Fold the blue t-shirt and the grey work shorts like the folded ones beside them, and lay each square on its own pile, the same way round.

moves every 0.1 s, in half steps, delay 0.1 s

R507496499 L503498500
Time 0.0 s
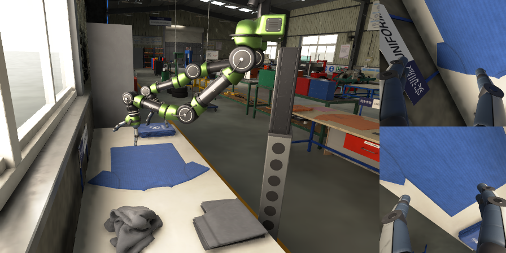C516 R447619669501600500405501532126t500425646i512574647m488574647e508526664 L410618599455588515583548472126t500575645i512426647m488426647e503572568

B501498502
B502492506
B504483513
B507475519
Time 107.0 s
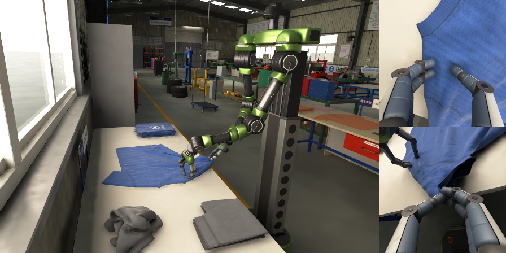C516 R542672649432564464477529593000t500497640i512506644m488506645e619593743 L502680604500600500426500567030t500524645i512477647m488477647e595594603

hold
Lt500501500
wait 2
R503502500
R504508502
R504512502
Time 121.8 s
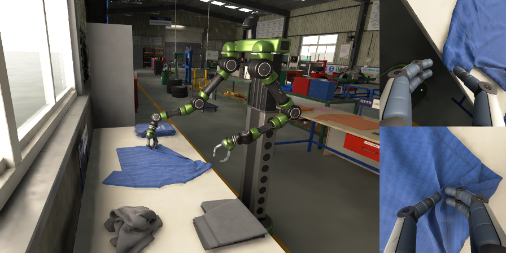C516 R431679712505600508554491584002t500491641i512511644m488510644e517592742 L553667645445582483419454537040t500529645i512472646m488472646e671588665

R506500508t500512495i500489497m500489496
R506500508t500511496i500490497
R506500508t500514493i500488495m500486494
R506500508t500520489i500483492m500481492
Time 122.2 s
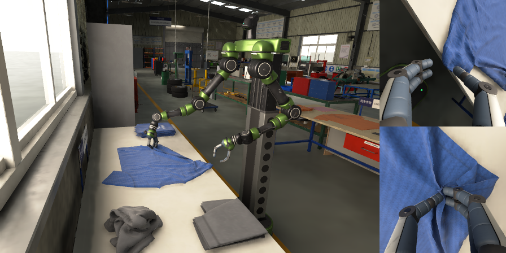C516 R432679713505600507554491584000t500493641i512508644m488510644e518594742 L553667645445582483419454537040t500529645i512472646m488472646e671588665

R506500508t500521488i500482491m500480491
hold
Ri500482491m500480490
R503498503
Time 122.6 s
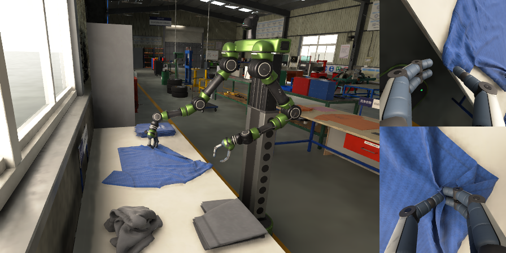C516 R433679714505600507554491584000t500493641i512508644m488509645e519594743 L553667645445582483419454537040t500529645i512472646m488472646e671588665

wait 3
R504492505
R508484506
R512476511
R514470514t500521488m500480490
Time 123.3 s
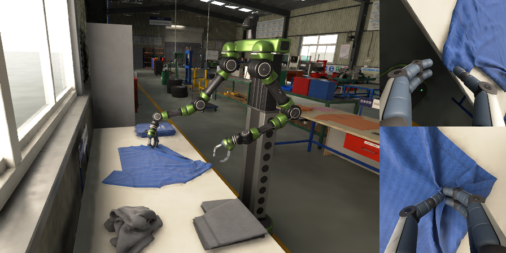C516 R433678714505600507554491584000t500494641i512508644m488509645e521596744 L553667645445582483419454537040t500529645i512472646m488472646e671588665

R516464516
R516460516
R516460516
R516462516
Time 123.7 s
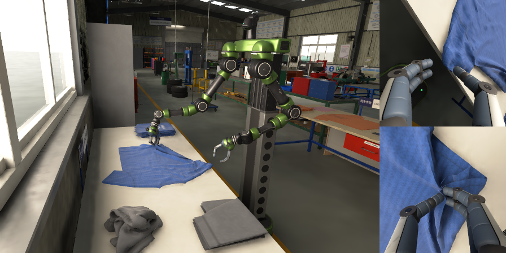C516 R435673716505600507554491584000t500494641i512508644m488509645e525598745 L553667645445582483419454537040t500529645i512472646m488472646e671588665

R514466514
R511472514
R509482511
R505488506
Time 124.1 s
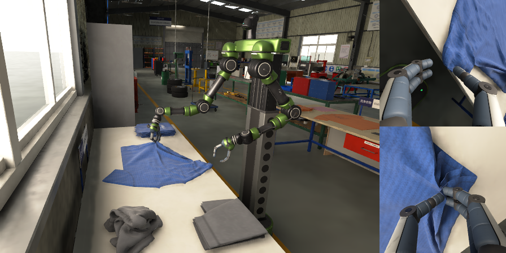C516 R437667719505600507554491584000t500494641i512508644m488509645e528601747 L553667645445582483419454537040t500529645i512472646m488472646e671588665

hold
hold
hold
hold
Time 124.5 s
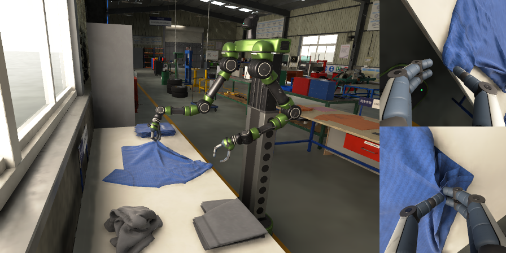C516 R437666719505600507554491584000t500494641i512508644m488509645e529601747 L553667645445582483419454537040t500529645i512472646m488472646e671588665

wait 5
R500506497
R495514494
R492522491
R490528488
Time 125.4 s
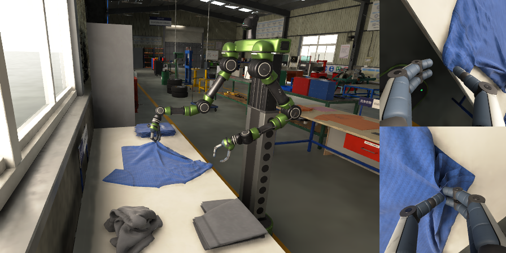C516 R437668718505600507554491583000t500495641i512508644m488509645e527600746 L553667645445582483419454537040t500529645i512472646m488472646e671588665

R490532485
R489536483
R488536482
R489534483
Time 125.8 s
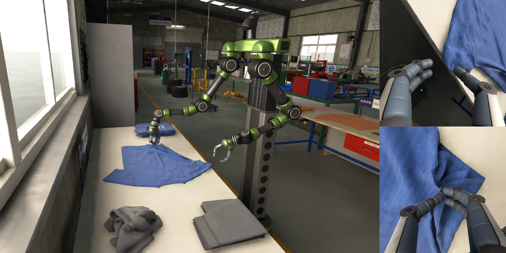C516 R435673716505600508554491584000t500495641i512508644m488509645e525598745 L553667645445582483419454537040t500529645i512472646m488472646e671588665

R489530486
R491524489
R492516491t500514493i500487494m500486493
R495508491t500499501i500499500m500498499
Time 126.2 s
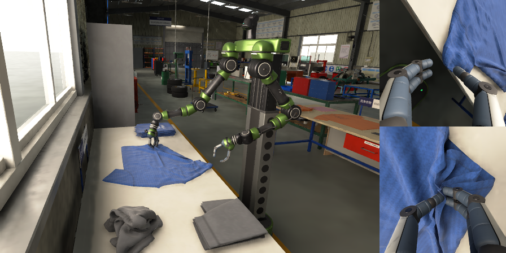C516 R433678714505600508554491583000t500495641i512508644m488509645e520595743 L553667645445582483419454537040t500529645i512472646m488472646e671588665

R495504491t500489504i500508502m500507501
R495500491t500486505i500510503m500509502
R495500491t500485504i500512502m500511502
R495498491t500493501i500508501m500506501
